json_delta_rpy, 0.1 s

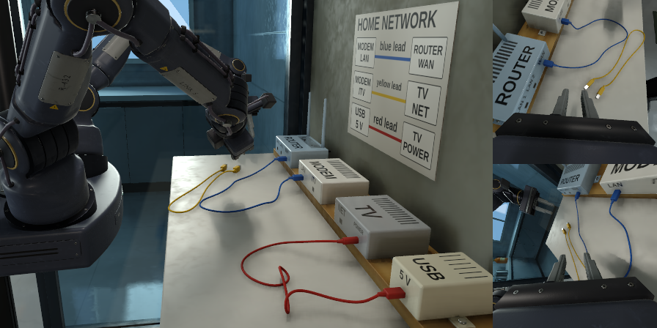R 426 -58 139, 16 80 -58, 44 -59 -68, 34. L 534 250 96, 5 -62 -78, -100 -8 0, 24. Base. Camera 252 -972 372, 22 93 -28, 97 -22 0

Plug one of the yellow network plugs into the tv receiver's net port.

{"right": {"position": {"x": -2.8, "y": 2.6, "z": 0.9}, "rotation": {"roll": 0.7, "pitch": 0.3, "yaw": -2.4}}, "left": {"position": {"x": -0.3, "y": -1.2, "z": -2.6}, "rotation": {"roll": 0.2, "pitch": 0.0, "yaw": -4.1}}}
